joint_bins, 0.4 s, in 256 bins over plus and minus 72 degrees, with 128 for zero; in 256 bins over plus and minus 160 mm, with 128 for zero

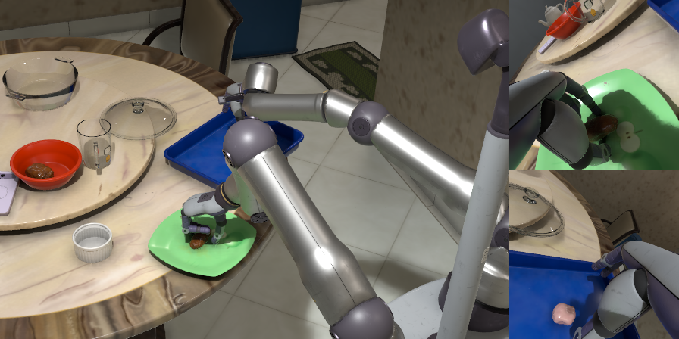R joints -18 74 41 -62 48 68, 796 -98 110, 10 -4 -99, 93 -36 11, 106, tips 16 -12 136, 28 114 138, 5 114 138, -17 106 135. L joints -9 46 122 -112 46 144, 568 169 21, 2 1 -100, -84 -55 -2, 23, tips 16 -20 137, 25 -82 138, 6 -37 99, -11 -31 88. Camera -656 1031 1331, 62 -51 -60, -62 -79 4

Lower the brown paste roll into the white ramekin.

128 128 128 128 128 128 255 128 128 128 128 128 128 128 129 128 128 134 127 128 128 128 128 128 128 18 128 118 128 127 139 128 128 128 128 128 128 128
